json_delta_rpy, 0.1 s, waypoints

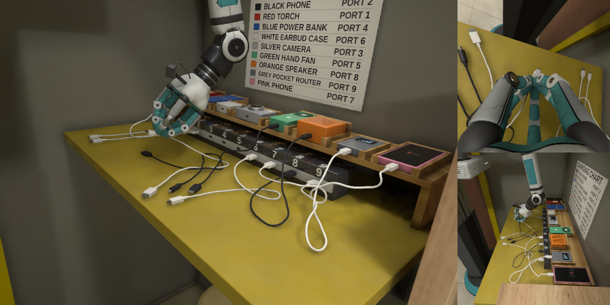R 378 -31 91, -59 24 -77, 57 80 -20, 8, tips 0 -12 146, 9 -3 144, 9 10 146, -4 9 145, -11 -4 145. Base. Camera 27 -681 300, 62 71 -34, 77 -64 5

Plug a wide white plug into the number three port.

{"arm": {"position": {"x": -16.5, "y": -41.7, "z": 2.0}, "rotation": {"roll": 0.0, "pitch": 0.4, "yaw": 21.5}, "grip": 0.00, "thumb": {"thumb_x": 0.0, "thumb_y": 2.6, "thumb_z": -1.3}, "index": {"index_x": -0.5, "index_y": -0.3, "index_z": -0.5}, "middle": {"middle_x": -3.1, "middle_y": -1.9, "middle_z": -1.8}, "ring": {"ring_x": -0.1, "ring_y": -3.0, "ring_z": -0.8}, "little": {"little_x": 2.0, "little_y": 1.0, "little_z": -1.0}}, "base": {"forward": 0.0, "left": -0.4, "turn_left": 0.0}}
